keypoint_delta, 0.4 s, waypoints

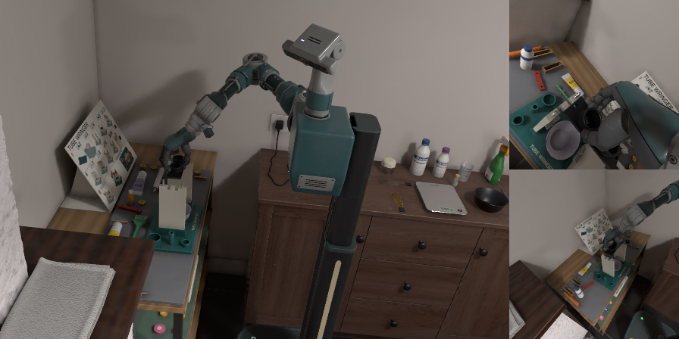R -173 917 1469, 0 100 0, -95 0 -30, 34, tips 15 21 124, 24 71 125, 6 71 125, -10 42 56, -22 42 51. Base. Camera 1194, 5 52 85, 99 -10 0

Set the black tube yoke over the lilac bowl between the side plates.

R498512503488500496516500506t501518496i499492498m500493498r500500500l501499500 B500500500
